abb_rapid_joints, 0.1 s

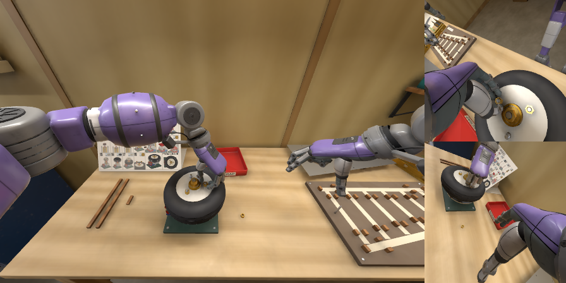R joints 48 64 -2 123 87 -87 -7, 416 -265 1070, 0 0 -100, 70 71 0, 96, tips 15 -12 123, 23 106 124, 6 106 125, -10 40 66. L joints 116 27 -95 92 109 -71 -50, 466 21 998, 10 24 -96, 35 90 26, 16, tips 14 -32 124, 24 -63 125, 7 -63 126, -10 -41 60. Torso joints 455. Base. Head 0 34. Camera 164 0 1359, 83 0 -56, 0 -100 0
T_ROB_R: MoveAbsJ [48.3,64.2,-1.7,123.1,87.1,-86.5,-6.9], vmax, fine, tool0;
T_ROB_R: g_MoveTo 96.0;
T_ROB_R: Set_thumb [15.3,-12.2,122.9];
T_ROB_R: Set_index [23.5,106.0,124.1];
T_ROB_R: Set_middle [6.2,106.4,125.5];
T_ROB_R: Set_ring [-9.7,40.5,66.0];
T_ROB_L: MoveAbsJ [115.9,27.2,-94.9,92.1,108.5,-71.4,-50.0], vmax, fine, tool0;
T_ROB_L: g_MoveTo 15.8;
T_ROB_L: Set_thumb [14.4,-32.0,124.0];
T_ROB_L: Set_index [24.1,-62.9,125.1];
T_ROB_L: Set_middle [6.6,-62.8,125.7];
T_ROB_L: Set_ring [-9.7,-41.2,60.4];
Set_torso [454.7];
Set_base [0.0,0.0,0.0];
Set_head [0.1,34.4];

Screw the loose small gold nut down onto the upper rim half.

T_ROB_R: MoveAbsJ [48.3,64.2,-1.7,123.2,87.1,-86.6,-6.9], vmax, fine, tool0;
T_ROB_R: Set_thumb [15.0,-12.0,122.8];
T_ROB_R: Set_index [23.4,106.3,124.5];
T_ROB_R: Set_middle [6.7,106.8,125.3];
T_ROB_R: Set_ring [-9.7,40.5,65.9];
T_ROB_L: MoveAbsJ [118.7,30.8,-98.4,99.4,99.7,-62.5,-16.8], vmax, fine, tool0;
T_ROB_L: g_MoveTo 16.5;
T_ROB_L: Set_thumb [14.9,-31.3,124.0];
T_ROB_L: Set_index [24.2,-62.5,125.2];
T_ROB_L: Set_ring [-9.8,-40.6,64.0];
Set_base [-0.2,-0.1,0.0];
